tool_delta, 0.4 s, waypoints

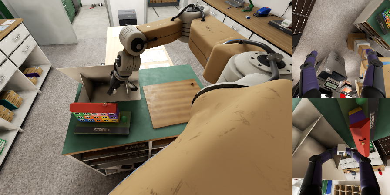R -164 457 416, -44 87 23, -46 0 -89, 14, tips 0 -16 146, 0 15 146. L -555 32 -166, 0 100 0, 65 0 76, 126, tips 0 75 146, 0 -74 147. Base. Head -50 51. Camera 661, 0 78 63, 100 0 0

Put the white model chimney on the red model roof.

R484544501484500472486t500515494i500477489 L500500500500500500500 B500500500
